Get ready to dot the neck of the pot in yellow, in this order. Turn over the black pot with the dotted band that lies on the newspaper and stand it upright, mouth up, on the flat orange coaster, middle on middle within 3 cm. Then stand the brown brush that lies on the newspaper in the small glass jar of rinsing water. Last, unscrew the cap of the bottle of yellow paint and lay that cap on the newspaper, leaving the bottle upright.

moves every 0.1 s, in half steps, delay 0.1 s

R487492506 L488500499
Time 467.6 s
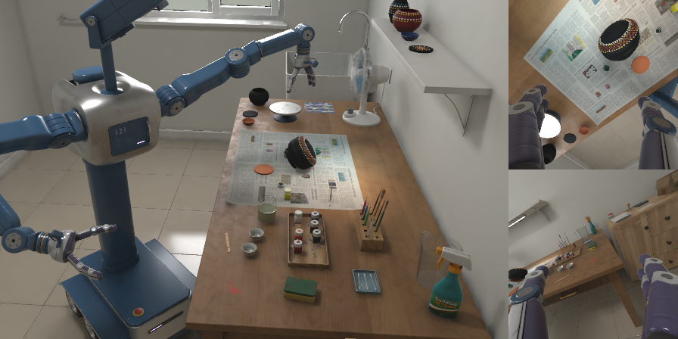C529 R401709503599513497492539408126t500425646i512574647m488574647e291649545 L557673746499600500425500434126t500575645i512426647m488426647e483638723

R482494502 L488496501e508496483
R484484504502500502500e554458480 L490488499e507488487
R485470506e552448480 L490476499e507476487
R485456508e552436480 L488464499e507464487
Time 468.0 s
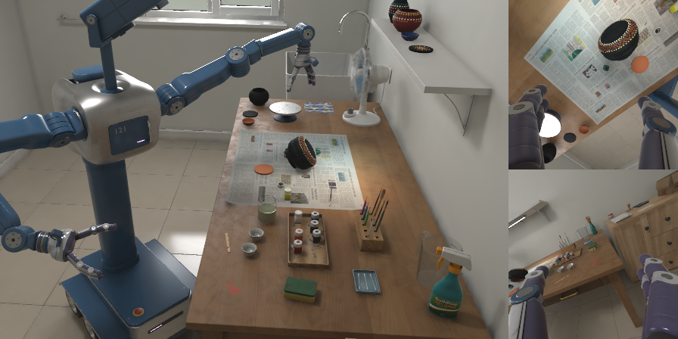C529 R401708502599514497492540409126t500425646i512574647m488574647e291648545 L557671747500600500425500434126t500575645i512426647m488426647e483637723

R483446508e548430482 L488454499e510458481
R483438506e543428485 L488448499e515458474
R485438506e543426485 L490446499e513456474
R485446508e550424480 L490452499e508456483
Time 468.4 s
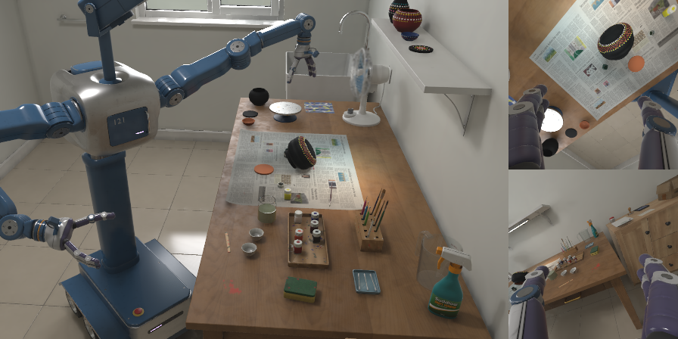C529 R401697502599514497492539408126t500425646i512574647m488574647e290640546 L557660747500600500425500434126t500575645i512426647m488426647e484629721

R483446508e552424480 L488454499e507456487
R483446508e554422480 L488456499e505454489
R483448508e554422478 L490458499e505454489
R481448508e554422480 L490456499e507456487
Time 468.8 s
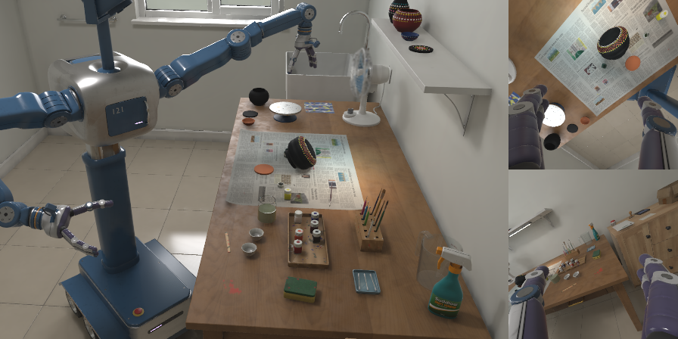C529 R401687502599514497492539408126t500425646i512574647m488574647e289630546 L557650746500600500425500434126t500575645i512426647m488426647e484619721

R483446508e554420478 L488454499e507454487
R483448508e556420478 L488456499e505454487
R481448508e556420478 L488458499e505456489
R481446508e554420480 L488454499e506456485
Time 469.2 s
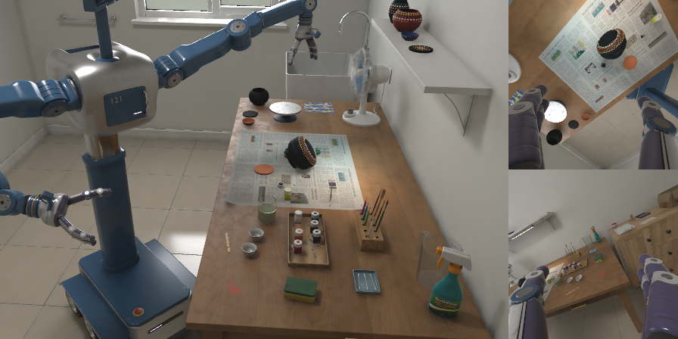C529 R401678502599514497492539408126t500425646i512574647m488574647e289620546 L557640746500600500425500434126t500575645i512426647m488426647e484609721

R481446508e556420478 L488456499e506456485
R481450508e560418475 L488458499e505454489
R481460508e569418472 L488468499e498454502
R481470508e569430472 L488480499e498466500
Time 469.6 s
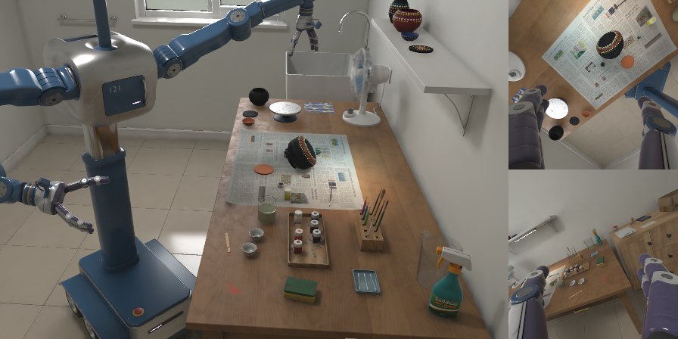C529 R401668502599514497492539408126t500425646i512574647m488574647e289611546 L557631747499600500425500434126t500575645i512426647m488426647e484599721

L488492499
R483490508
hold
R483490506
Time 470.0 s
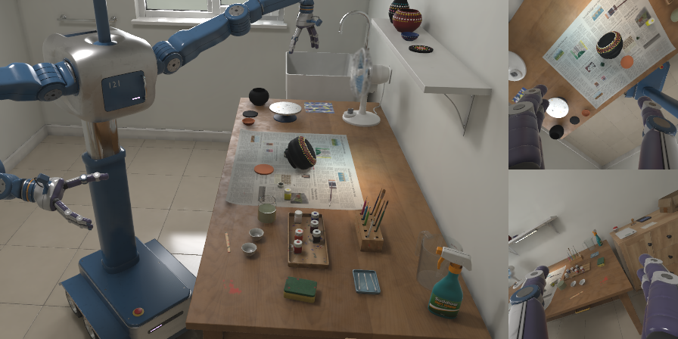C529 R401666502599514498492539408126t500425646i512574647m488574647e290607546 L557629746499600500425499434126t500575645i512426647m488426647e483595723

hold
L488502499
L497510492502502498500
L512522483505502493500
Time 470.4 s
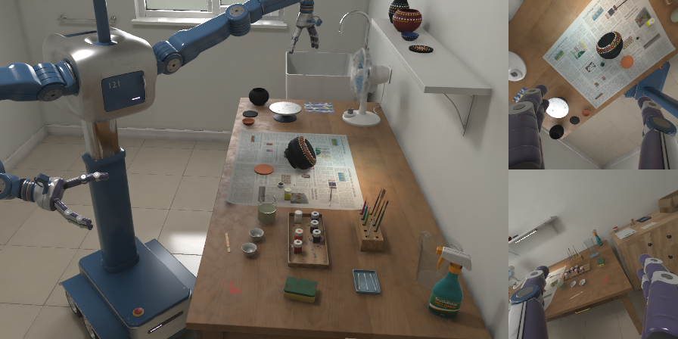C529 R401666502599514498492539408126t500425646i512574647m488574647e289607546 L557629746500600500425500434126t500575645i512426647m488426647e483595723

L531538468507502491500
L544552459509504487500
L551564454510506485500
L551570450508506483500
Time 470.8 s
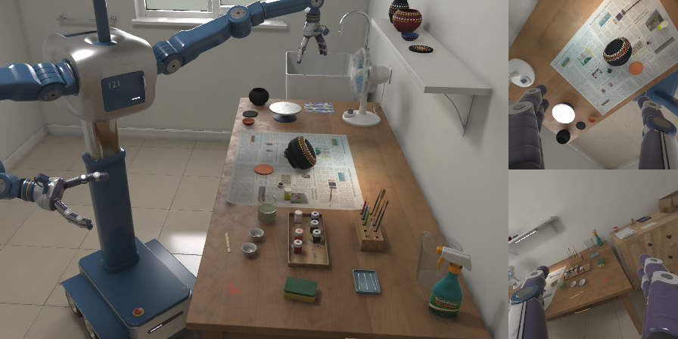C529 R401666502599514497492539408126t500425646i512574647m488574647e289607546 L568638739506600506424509436126t500575645i512426647m488426647e484596722

L547570450506504481500
L545572451504504479500
L541572451503504477500
L541574451501506476500
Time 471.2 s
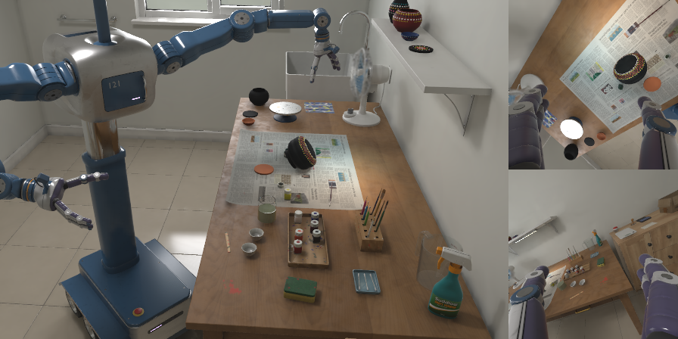C529 R401666502599514497492539408126t500425646i512574647m488574647e289607546 L581654729518598511423521439126t500575645i512426647m488426647e487600719

L537574454497506474500
L535576454497504472500
L531574452495504470500
L529574450492504469500
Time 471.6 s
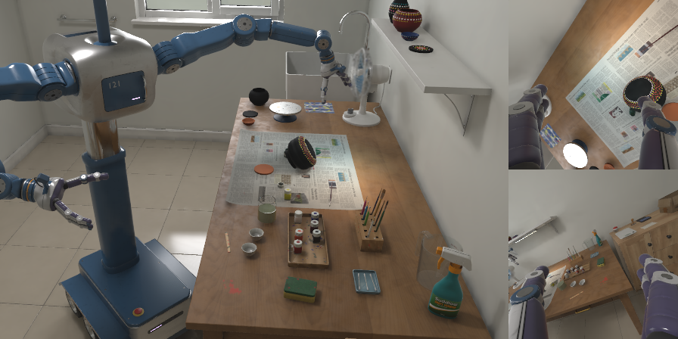C529 R401666502599514497492539408126t500425646i512574647m488574647e289607546 L593671717535593509426534442126t500575645i512426647m488426647e489603717

L526576449490504465500
L522574449488506461500
L513568452486506461500
L505560457484506462500
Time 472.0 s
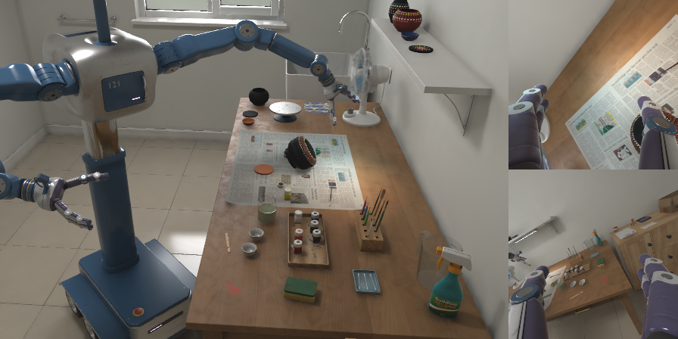C529 R401666502599514497492539408126t500425646i512574647m488574647e289607546 L602687705557582501434547441126t500575645i512426647m488426647e491608715

L496544466486508467500
L487530473489510471500
L481518478491510475500
L478512482493508477500
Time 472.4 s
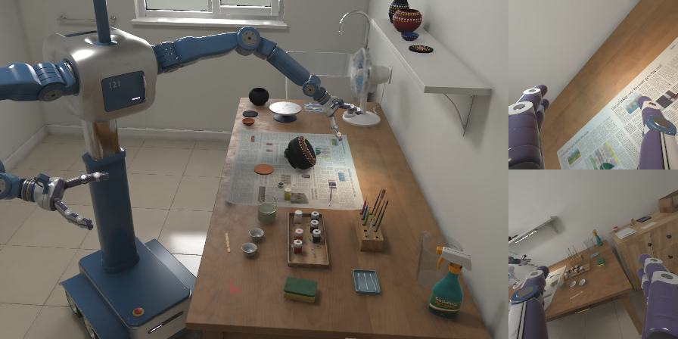C529 R401666502599514497492539408126t500425646i512574647m488574647e289607546 L606698697574567489442555440126t500575645i512426647m488426647e492613714

L474508483495506474500
L472508483493504475500
L466510486487502471500
L460508484480502468500
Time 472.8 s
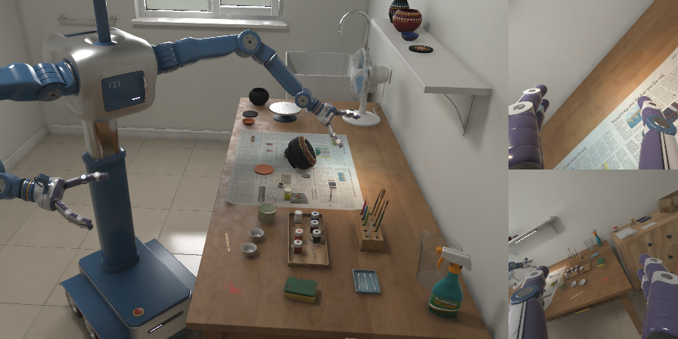C529 R401666502599514498492539408126t500425646i512574647m488574647e289607546 L604702693584552484450562439126t500575645i512426647m488426647e492616714

L448506488474502465500
L441502495472500465500
L434498505470500465500
L427494514470500465500
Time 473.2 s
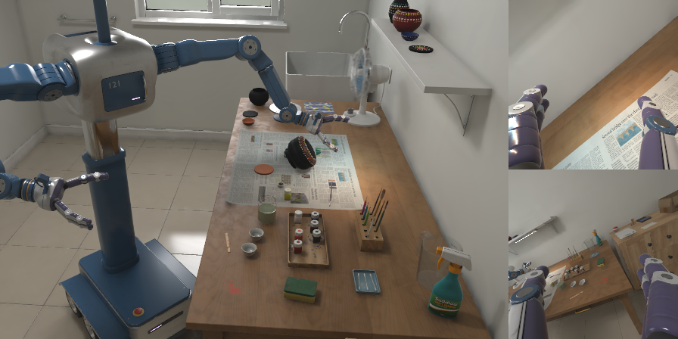C529 R401666502599514498492539408126t500425646i512574647m488574647e289607546 L593704689594526476465559427126t500575645i512426647m488426647e492620715

L418490521470498467500
L411490528470496469500
L401490535471496471500
L402492539473494477500
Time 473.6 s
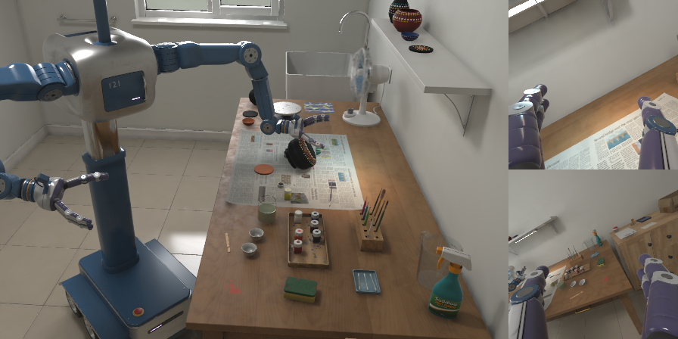C529 R401666502599514498492539408126t500425646i512574647m488574647e289607546 L576703693597498475479547414126t500575645i512426647m488426647e493626714

L400498544476492483500
L400506544477492489500
L408522541480492500500
L412538538481490512500
